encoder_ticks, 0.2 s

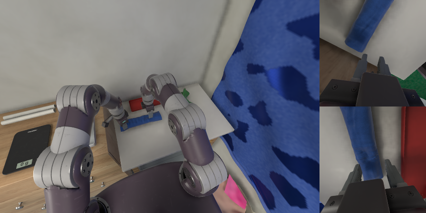R joints -5 54 22 66 0 37 -83, 548 -144 65, 1 0 -100, 100 -2 1, 59. L joints -19 46 14 88 0 30 -51, 480 41 105, 1 -1 -100, -94 -35 -1, 28. Torso joints 737. Base. Head -20 52. Camera 15 -26 829, 58 -21 -79, -34 -94 0
1987,2657,2304,2799,2046,2470,1100,59,1828,2568,2212,3054,2053,2395,1472,28,737,0,0,2048,1820,2640

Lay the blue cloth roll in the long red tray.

1972,2629,2318,2825,2042,2444,1117,73,1819,2517,2234,3117,2050,2365,1587,34,737,0,0,2048,1820,2640
